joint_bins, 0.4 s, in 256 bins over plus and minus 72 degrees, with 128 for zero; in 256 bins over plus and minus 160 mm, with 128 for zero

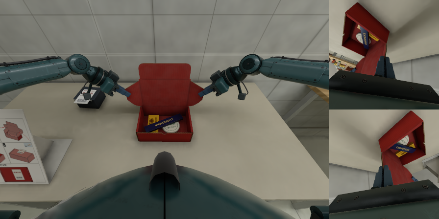R joints 93 50 -107 90 118 -43 -35, 551 -167 183, 24 58 -78, -88 47 8, 3. L joints 88 50 -100 89 113 -47 -33, 552 168 182, 23 -57 -79, 88 47 -8, 2. Torso joints 442. Base. Head 0 48. Camera 108 0 568, 67 0 -74, 0 -100 0

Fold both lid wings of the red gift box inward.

151 126 99 157 69 150 222 7 141 131 112 156 72 142 213 7 127 128 128 128 128 128
